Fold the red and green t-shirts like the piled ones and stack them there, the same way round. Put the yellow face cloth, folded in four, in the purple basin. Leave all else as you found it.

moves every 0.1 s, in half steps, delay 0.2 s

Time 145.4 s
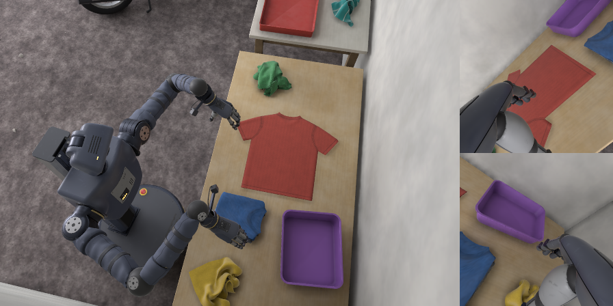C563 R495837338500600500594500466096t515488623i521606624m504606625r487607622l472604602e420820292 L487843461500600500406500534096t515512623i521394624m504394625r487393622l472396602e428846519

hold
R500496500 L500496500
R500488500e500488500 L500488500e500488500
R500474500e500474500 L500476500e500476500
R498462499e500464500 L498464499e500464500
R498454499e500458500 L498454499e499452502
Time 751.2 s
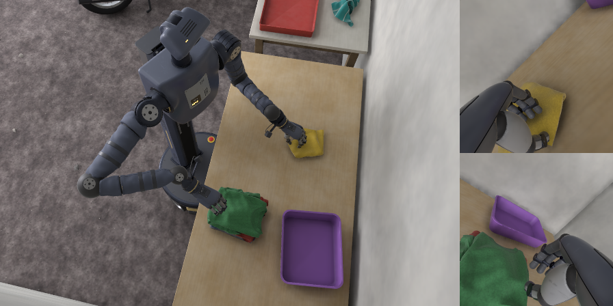C563 R483852370527595485583469454020t515529624i521565626m504565625r487564621l473566609e371799372 L572893461516598493411518541030t515476624i521430626m504431625r487430622l473428609e504869544

L500504500501500503500
Li501500499
hold
Lm501500500
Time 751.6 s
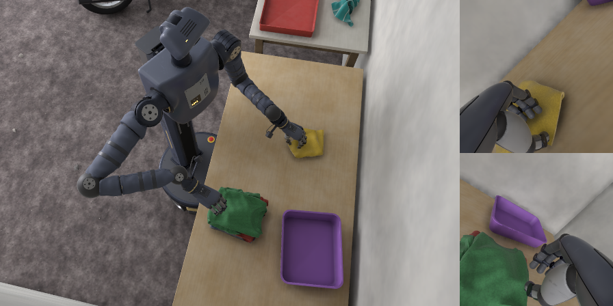C563 R483852371527595485583469454020t515529624i521565626m504565625r487564621l473566609e371799372 L572894461514599493410515541030t515476624i521430626m504431625r487431622l473428609e505869543

Li500501500m501500501
L500504500i500499500r500502500l500503500
Lt501495499i500501500m500501500r500504500l500505500
L500506500t501490498i500504499m500502499r500504500
Lt501492499i500503500
Lr500502500
L500506500t500501500r500502500l500501500
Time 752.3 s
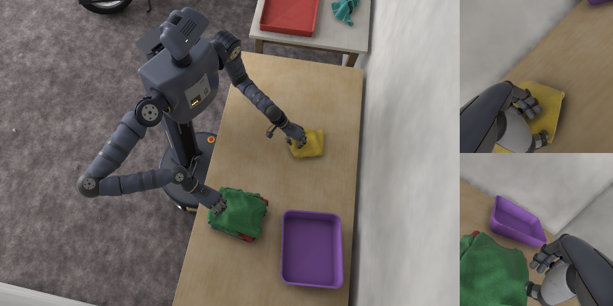C563 R483852371527595485583469454020t515529624i521565626m504565625r487564621l473566609e371799372 L572894461514599493410516541025t515471623i521431625m504432625r487433622l473432609e505869543

Lt500502501r500503500l500502500
L497506501t499503501m500501501
Li499500500
L497508501t500502500r500502499l500501500
Lr500503499l500501500
Lt500501500
Li501500500l500501500
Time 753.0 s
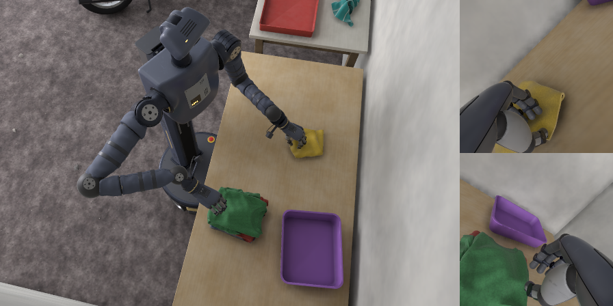C563 R483852370527595485583469454020t515529624i521565626m504565625r487564621l473566609e371799372 L572894461514599493410516541023t515471624i520432625m504433625r487436622l472435609e505869543

hold
Lt500498500i500501500m500501500
Lt501488497i500507499m500504499
Lt502476492i499513497m500507498
Lt503470487i499517495m500509497
L496508502t503477489i499515495m500509497r500502500l500502500
Li500514495r500503500
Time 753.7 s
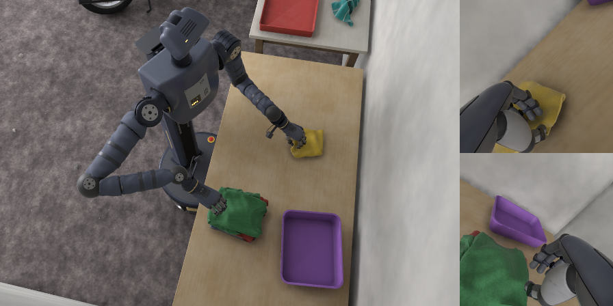C563 R483852370527595485583469454020t515529624i521565626m504565625r487564621l473566609e371799372 L572894461515599493410516541015t516465622i521435625m504435624r487437621l472436609e505869543

Lt502485493i500515495m500508498l500503500
L496508502r501503500
L496508502i499513495m500505499r500503500l500503500
L500500500500500500500t498516508i500498502m500498503l500504500
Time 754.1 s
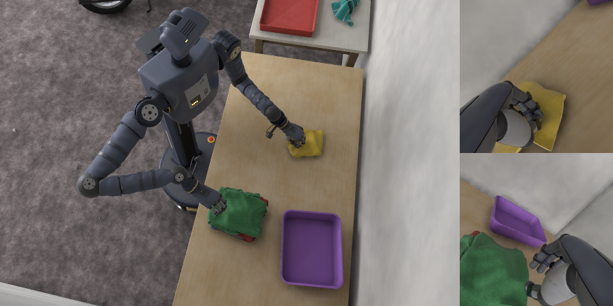C563 R483852370527595485583469454020t515529624i521565626m504565625r487564621l473566609e371799372 L572894461514599493410516541000t517447616i521442623m504442622r487440621l472438609e505869543

Lt498513508i500499502m500500503r500504500l500505500
Li500500502m500501503r500505500l500505500
Lt500502503i500503501m500502502l500506500
Lt500498501i500504500m500504501r500505500l500506500
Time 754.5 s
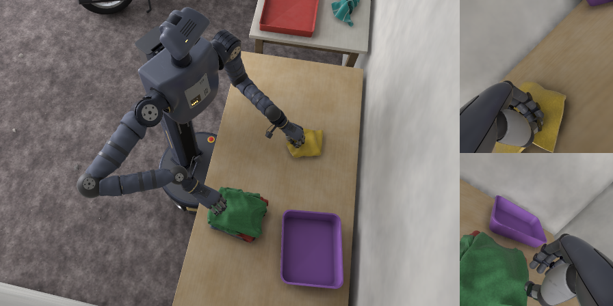C563 R483852370527595485583469454020t515529624i521565626m504565625r487564621l473566609e371799372 L572894461515599493410516541000t515456622i521442625m504444624r487443621l472443609e505869543

Lt500497500i500505500m500505500r501505500l501505500
L499504502t500496500i500506500m500505500r501506500
L501500503t500496500i500506500m500506500r500505500
L501494503500502500500i500507498
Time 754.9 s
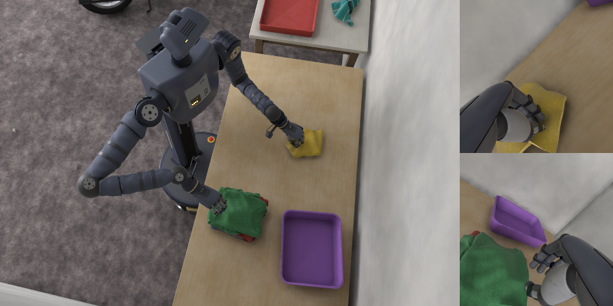C563 R483852370527595485583469454020t515529624i521565626m504565625r487564621l473566609e371799372 L572894461515599493410517541000t515457625i521445626m504448626r487448622l472450610e505869543

L502488504500504500500t501485495i499510497m501506498
L501482505t503470487i498517493m501509495
L502474504500504500500t505460479i497523489m501511493
L502474504t505463480
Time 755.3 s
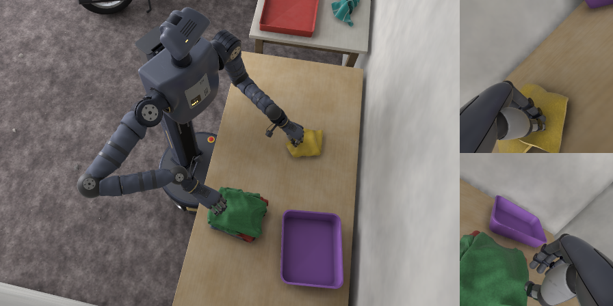C563 R483852370527595485583469454020t515529624i521565626m504565625r487564621l473566609e371799372 L572892461515599493411516543000t515457626i521448626m504452626r487452622l473451609e506869544

L505476503500504500500m501510494
L503482502
L503486502
L502492501t500506501i498501499m499496500r500497500l500496500
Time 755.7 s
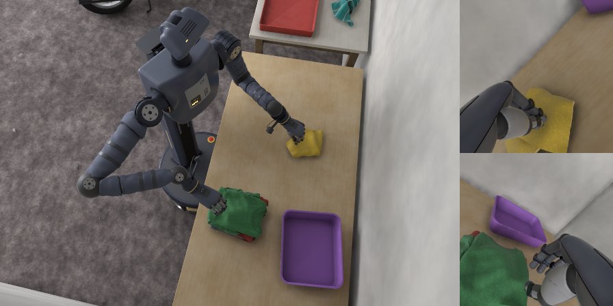C563 R483852370527595485583469454020t515529624i521565626m504565625r487564621l473566609e371799372 L573887462514599492412516545000t515451624i523449626m506453625r487453622l473451609e509868545

hold
Lt501506501m500497500
Lt502493496i498510496m500501499
Lt502490495i499511496
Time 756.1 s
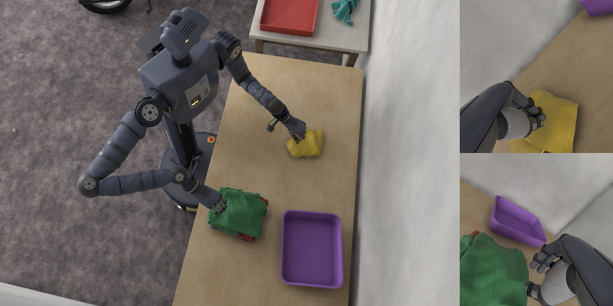C563 R483852370527595485583469454020t515529624i521565626m504565625r487564621l473566609e371799372 L573885462514599492412516545000t514452624i522446626m504452625r487451622l473448609e509868545

Lt501494497i499508497m499500500
Lt500501500i499504499m499498501
Lt500503500i499503499
hold
Li500503499m500497501
Lm499497501
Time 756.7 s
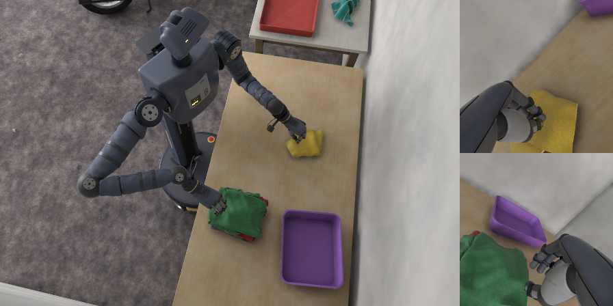C563 R483852370527595485583469454020t515529624i521565626m504565625r487564621l473566609e371799372 L573885462514599492412516545000t514453623i522447626m503452624r487450622l473447609e509868545

Lt500505501i501497501m499498500r500500499
Lt499518504i500481504m500505490r502506494l501502498
Lt498535504i499465502m502510472r503515476l507512489
Lt496549500i495456497m503506459r503512459l509518469
Lt501543497i497466495m500498465r501503457l504511458
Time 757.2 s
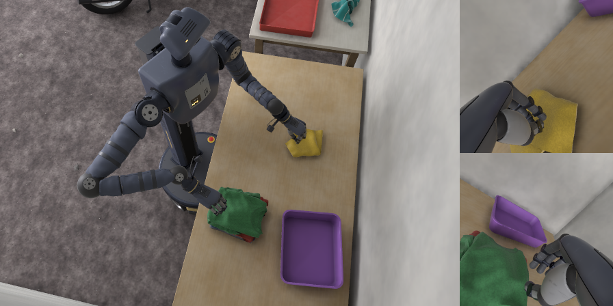C563 R483852370527595485583469454020t515529624i521565626m504565625r487564621l473566609e371799372 L573885462514599492412516545000t514459623i523442628m502452622r488451620l473448609e509868545

Li496478495m499496482r500497472l500502467
Li497488496l499497483
Li497493497m500499496
Lr500500498
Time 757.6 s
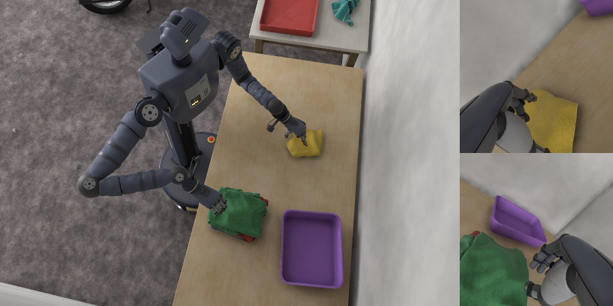C563 R483852370527595485583469454020t515529624i521565626m504565625r487564621l473566609e371799372 L573885462514599492412516545066t514510624i519400626m505457578r490462572l480463567e509868545

Lt500498501i498502501r500498497l500499497
L499500502500502500500t501489502i499511501m501500499
L497500501500504500500t501488501i499512500
L497500498500506500500t501487501i500511500
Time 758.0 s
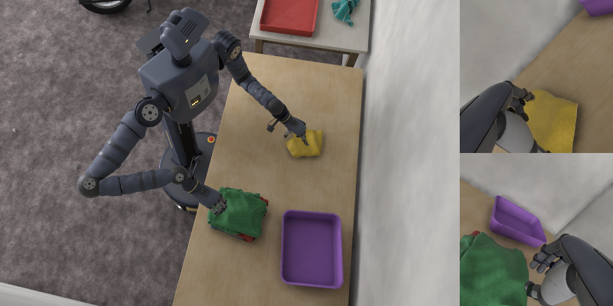C563 R483852370527595485583469454020t515529624i521565626m504565625r487564621l473566609e371799372 L573885462514599492412516545071t514513623i516398625m505456575r490461568l479462562e509868545

L497502498502510501500i500509499
L496502500501512503500i500511500
L496502500501512503500t500497498i500511500
L494502499501512503500t499492499i500512500
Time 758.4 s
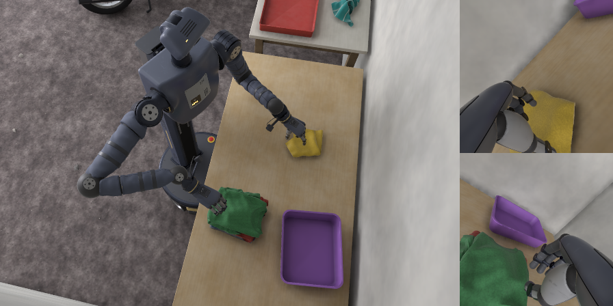C563 R483852370527595485583469454020t515529624i521565626m504565625r487564621l473566609e371799372 L573885462514599492415516550047t516497626i515413626m506456574r490460566l479461560e510867546

L493502496502512501500t499489500i500505500
L493502496502512501500t500489500i500505500
L495500497502512504500t500489500i500504500
L496500500502514504500t500490500
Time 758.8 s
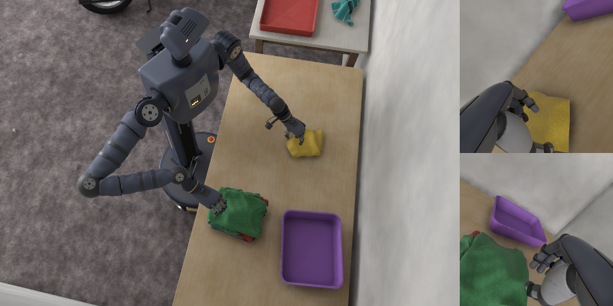C563 R483852371527595485583469454020t515529624i521565626m504565625r487564621l473566609e371799372 L571886461512599492419514557034t515490624i515426625m506456574r490460566l479461560e513866549

L494502499501514503500t500495499i500509498m500500499r500500499l500500499
L494504499501512503500t500500499i500501500m500501500r499500500
L494502499502512501500t500496499i500504499
L495500497502512501500t501486497i501511497m500500498r500500498l500500498
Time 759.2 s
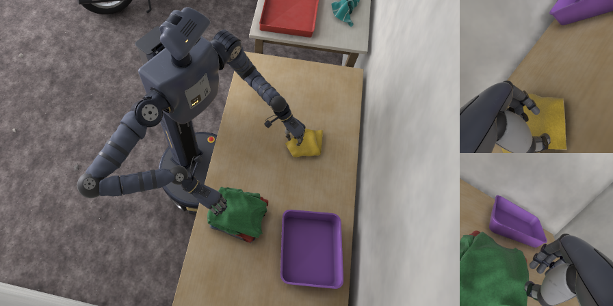C563 R483852370527595485583469454020t515529624i521565626m504565625r487564621l473566609e371799372 L570886461509599492425512565020t515478624i515431625m506456574r490460566l479461560e516864551

L495502497503512502500t500501501i500498500m500499500r501500500l500500501
L495502497502514504500t500503501r500500501l500500501
L492502498501514503500i499491502m500500502
L494502499502512501500
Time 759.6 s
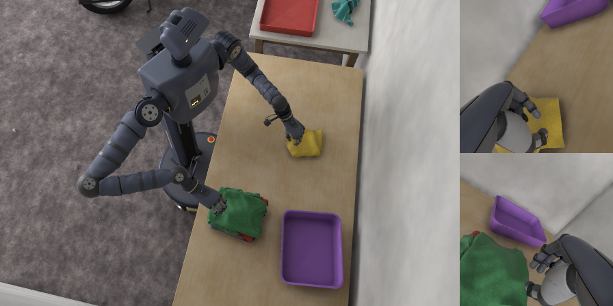C563 R483852370527595485583469454020t515529624i521565626m504565625r487564621l473566609e371799372 L569886460507600494431509572008t516471623i516439623m506457572r490460565l478461558e518863552

L494502499503512502500
L495502497501512503500
L495502497501510503500
L497500498502508501500
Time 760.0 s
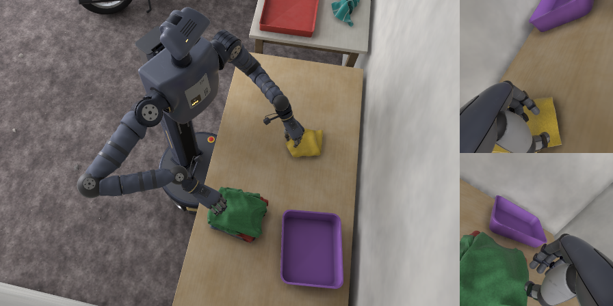C563 R483852371527595485583469454020t515529624i521565626m504565625r487564621l473566609e371799372 L567887460505600495439507579019t515477624i515430625m506456574r490460566l478461560e521861554

L498500499502506501500
hold
hold
hold
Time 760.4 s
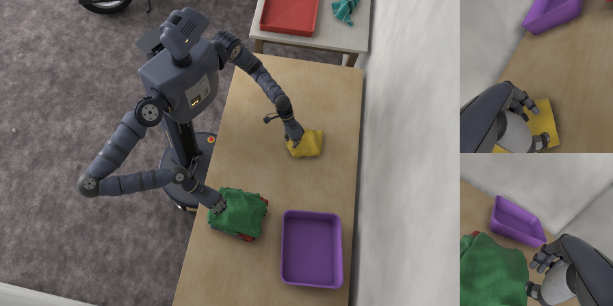C563 R483852370527595485583469454020t515529624i521565626m504565625r487564621l473566609e371799372 L566887459503600496444506582019t515477624i515430625m506456574r490460566l478461560e523860554

L500502500500502500500
L500506500
L498512499500504500500
L497516501500506500500
L499518502500508500500
